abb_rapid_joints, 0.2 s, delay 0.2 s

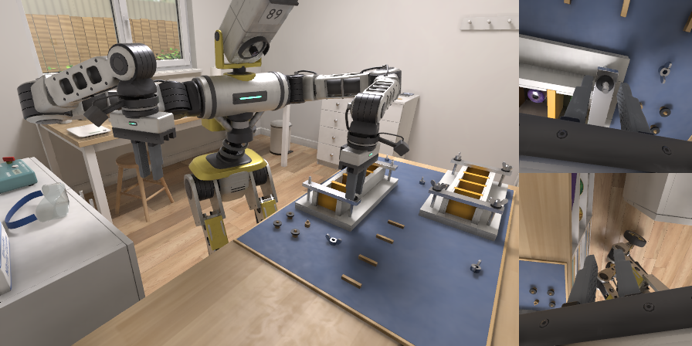R joints 121 81 -98 119 -74 108 92, 330 -350 201, 0 0 -100, -78 -62 0, 22. L joints 100 27 -99 90 -81 86 79, 473 95 102, 0 0 -100, 29 -96 0, 32. Torso joints 370. Base. Camera 904 -432 452, -78 46 -42, 50 86 1
T_ROB_R: MoveAbsJ [121.4,80.5,-97.7,118.8,-73.8,107.7,91.9], vmax, fine, tool0;
T_ROB_R: g_MoveTo 21.7;
T_ROB_L: MoveAbsJ [100.1,26.9,-98.7,89.9,-81.0,86.2,78.8], vmax, fine, tool0;
T_ROB_L: g_MoveTo 31.5;
Set_torso [369.6];
Set_base [0.0,0.0,0.0];

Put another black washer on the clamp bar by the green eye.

T_ROB_R: MoveAbsJ [121.3,80.5,-97.7,118.7,-73.8,107.6,91.8], vmax, fine, tool0;
T_ROB_L: MoveAbsJ [102.0,21.1,-96.7,87.4,-78.7,88.5,82.3], vmax, fine, tool0;
